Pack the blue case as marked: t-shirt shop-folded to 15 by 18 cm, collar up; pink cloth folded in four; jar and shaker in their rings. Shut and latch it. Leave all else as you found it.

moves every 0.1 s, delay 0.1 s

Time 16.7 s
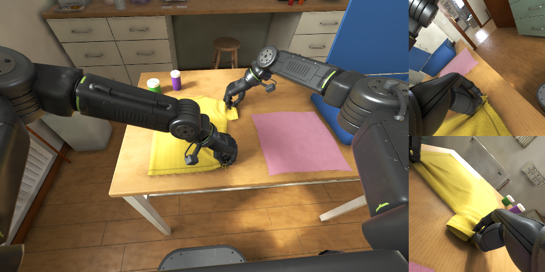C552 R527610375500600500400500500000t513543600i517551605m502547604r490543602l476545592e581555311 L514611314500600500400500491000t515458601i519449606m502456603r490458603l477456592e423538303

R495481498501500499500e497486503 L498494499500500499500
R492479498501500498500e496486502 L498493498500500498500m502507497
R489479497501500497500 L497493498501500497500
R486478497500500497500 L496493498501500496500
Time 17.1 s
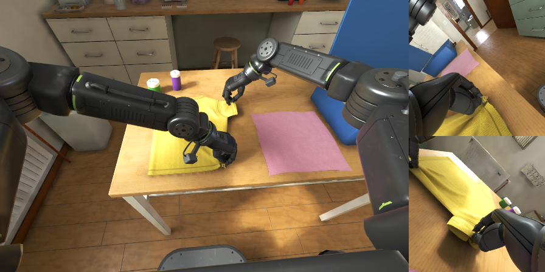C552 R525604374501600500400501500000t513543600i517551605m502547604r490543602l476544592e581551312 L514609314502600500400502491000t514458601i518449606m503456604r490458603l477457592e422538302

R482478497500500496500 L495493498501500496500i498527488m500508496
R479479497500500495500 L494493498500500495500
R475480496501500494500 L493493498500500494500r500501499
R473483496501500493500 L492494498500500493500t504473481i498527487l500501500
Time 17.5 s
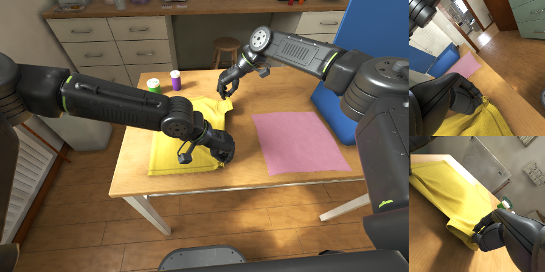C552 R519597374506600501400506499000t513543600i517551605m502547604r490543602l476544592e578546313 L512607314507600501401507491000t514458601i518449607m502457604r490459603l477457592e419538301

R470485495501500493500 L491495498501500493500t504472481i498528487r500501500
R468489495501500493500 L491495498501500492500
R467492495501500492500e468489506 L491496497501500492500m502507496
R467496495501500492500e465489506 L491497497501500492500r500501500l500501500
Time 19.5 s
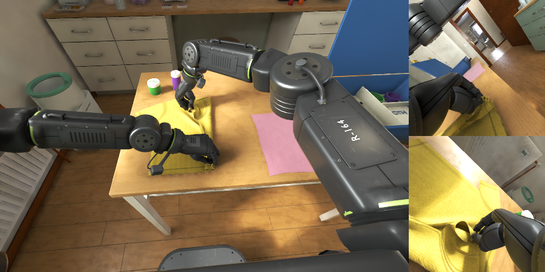C552 R487608370534594503406534500000t513543599i517551605m502547604r490543602l476544592e543547316 L504608313534594503407535492000t515458601i518449607m504457604r490461602l477459592e400553291

hold
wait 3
R502500498
R503500499 L502500498
hold
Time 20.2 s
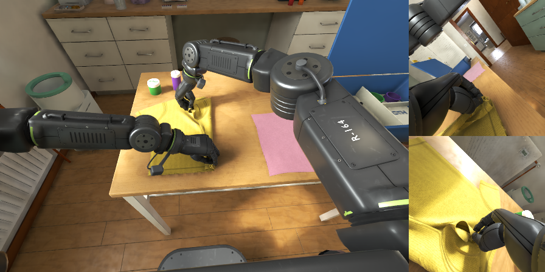C552 R487608370534594504406534500000t513543599i517551605m502547604r490543602l476544592e543547316 L504608312534594503407535492000t515458601i518449607m504457604r490461602l477459592e400553291

hold
R501499498
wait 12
R499499499 L501499499500500501500
R498498499500500501500t503516490i499481492m502493497r499501500l500502500 L500498499t502479487i498524490m500505497r500498500l500498500
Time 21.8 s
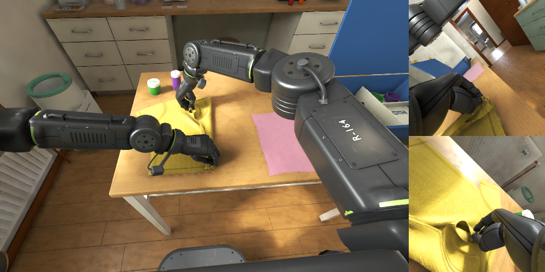C552 R487608370534594504406534500000t513543599i517551605m502547604r490543602l476544592e544547316 L504608312534594503407535492000t515458601i518449607m504457604r490461602l477459592e400553291

R497498498t501500500i500491497m502499499r499505500l499505500 L499498499500500502500t499497498i499511496m499498500r500493500l499492501
R497497498500500502500t500487505i501499500m501503501r500507500l500506500 L499498498500500502500t498509503i499505498m499496501r500493500l500494500
R497497498500500502500t499481505i502503500m501507501r501507500l500508500 L499498498500500503500t498517503i499498498m499489501r500491500l500490500
R497497499500500502500i501500500m501504501r500505500l500505500 L499498498t497513503i499503498m500494501r500496500l500496499e502494502
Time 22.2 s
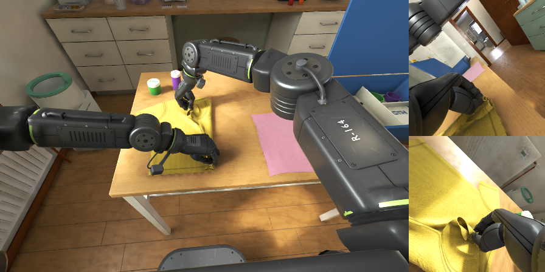C552 R486608370533594503405533500000t514540601i517551606m503548605r489547602l476548592e543547316 L504608312533594503406533492000t515460602i518449607m504456604r490455602l476453592e400552291

R497498499500500502500t500487501i501506500m500507500r500508500l500507500 L499498499500500502500t498513501i500495499m500492501r500492500l500493500
R496498498500500502500t500497500i500501500m500501500r500503500l501503500 L499498499500500502500t499504500i500498500m500498500r500496500
R496498498500500502500t500495500i500506500m500506500r500507500l501507500 L499498499499500502500t500506500i500492500m500493500r500491500l500492500
R497497498500500502500t500499500i500502500m500502500r500502500l501503500 L499498498500500502500t501501500i500497501m500498500r500497500l501496500
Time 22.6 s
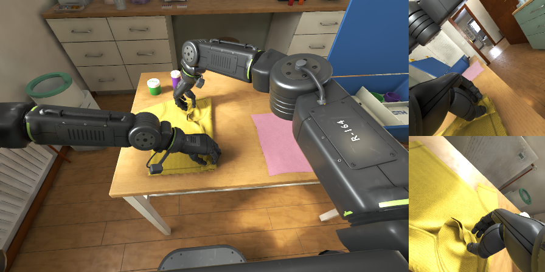C552 R485607370530595503405530500020t513522604i518554606m503555605r490555602l476556592e543547316 L503608312530595503405531492016t512476605i517448605m503447605r490447602l476446592e401550291

R497497498500500502500t500494500i500507500m500507500r500507500l500507500 L499498498500500502500t500506500i500493500m500493500r500493500l501493500
R497497498500500502500t500499500i500502500m500501500r500501500l500502500 L498498498500500503500t500502500i500498500m500498500r500498500l500498500
R497498498500500502500t500494500i500506500m500506500r500506500l500506500 Lt500507500i500493500m500494500r500493500l500494500
R496498499500500502500t500498500i500502500m500501500r500502500l500502500 L499498499500500502500i500495500l500495500
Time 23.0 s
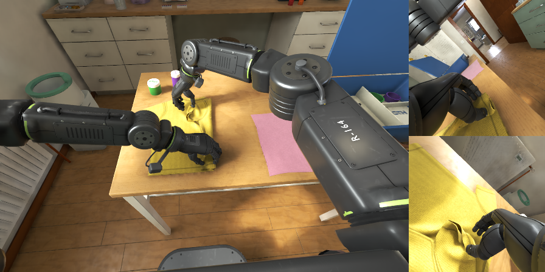C552 R483606370528596503404528500029t512519604i518560606m503560605r490560602l477562592e543548316 L502607312528596503404528491026t512480604i517441605m503441605r490441602l477439592e401548291

R496498499500500502500t500493500i500507500m500507500r500507500l500507500e494499499 Lm500496500
R497497499500500502500 L500499499500500501500r500499500
R498497498
hold
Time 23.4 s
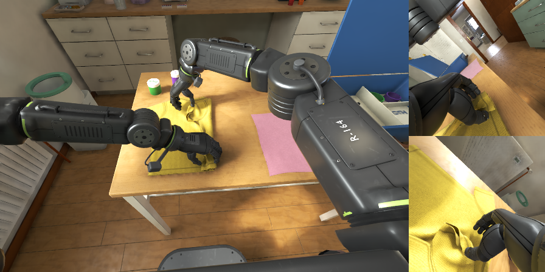C552 R482606370526596503404526500040t512513604i518566606m503566605r490566602l477568592e542547316 L502607312527596502404527491036t512485604i517436605m503436605r489436602l477434592e401547291

R500499498
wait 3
R501499498500501501500 L501499499500500501500t500501500i500499500m500499500r500499500l500499500
L502499499500500502500
R501499498500501502500 L503499499500500503500t500503500i500498500m500498500r500497500l500498500
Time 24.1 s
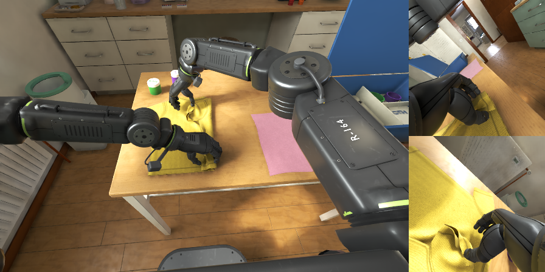C552 R481605369525597503403525500043t512512604i518567606m503567605r490568602l477569592e542546316 L502606312526597502404526491037t512485604i518436605m503436605r489436602l477434592e401547291

R501499498500501502500 L503499499500500504500i500498500m500498500l500498500
R501499498500502503500 L503500499500500504500i500498500m500498500l500498500
R501499498500503504500 L502499499500500505500t500503500i500496500m500497500r500497500l500497500
R500499497500503504500 L502499499500500506500i500497500r500498500
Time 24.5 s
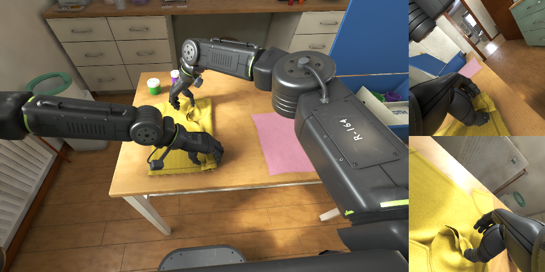C552 R481605369523597502403523502043t512512604i518567606m503567605r490568602l477569592e544546316 L502606312522598502403522491042t512488604i518434605m503433605r489433602l477431592e402545292

R500500497500503505500 L502500498499500508500t500505500i500496500m500496500r500496500l500496500
R500500497501503505500 L502501498499500509500t500502500i500498500m500498500r500498500l500498500
R499500497501503505500 L501502498499500510500t500505500i500495500m500495500r500495500l500496499e516485508
R498499497500503505500 L500504497499500510500t500502500i500498500m500498500r500498500l500498500
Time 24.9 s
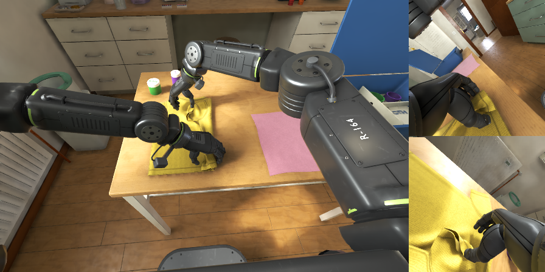C552 R481606369518598502402518505043t512512604i518567606m503567605r490568602l477569592e547546317 L503607312513599501401513491049t512492605i518430605m503430605r489429602l477427592e406542294

R498499498500503505500 L498504497500500510500t500505500i500496500m500495500r500495500l500496499
R497500497500502506500 L496503497500500509500i500497500
R496500497500501506500 L491500498
R495500497499500506500 L487497497
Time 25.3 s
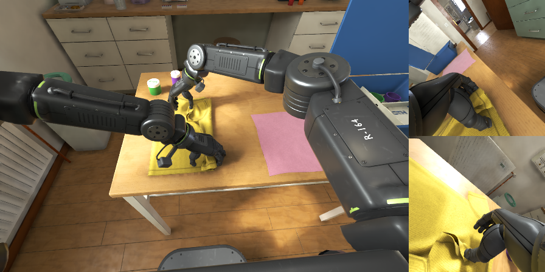C552 R480606368512599501401512508043t512512604i518567606m503567605r490568602l477569592e550547317 L501608311502600500400502491059t512496605i518425605m503425605r489424602l477424591e410538296

R493499497499500506500 L484493497
R491499497500500506500 L485491497
R491500497500500506500 L485492498
R491500497500500506500 L485495498
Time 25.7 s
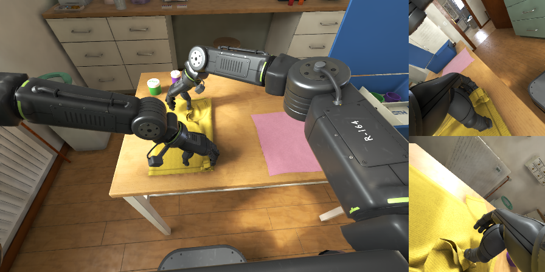C552 R477606367505600501400505508043t512512604i518567606m503567605r490568602l477569592e551549317 L496606311501600500400501491060t512497605i518425605m503424605r489424602l477424591e406537294

R491501497 L484497498
R489501497500500503500 L484498498
R488502497 L484499497
R487503498 L484501497
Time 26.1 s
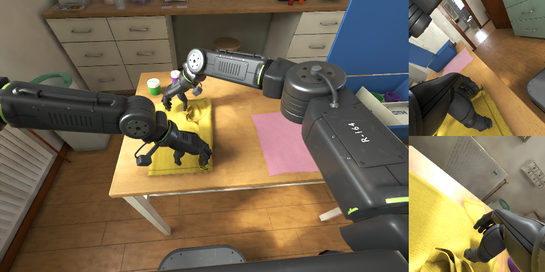C552 R473607367500600500400500508043t512512604i518567606m503567605r490568602l477569592e550551317 L491605311501600500400501491060t512497605i518425605m503424605r489424602l477424591e401537290

R488503498 L484503497
R489503498 L484504498
R491501498 L483505498
R493499498 L483504498t501500500r500501500e488504489
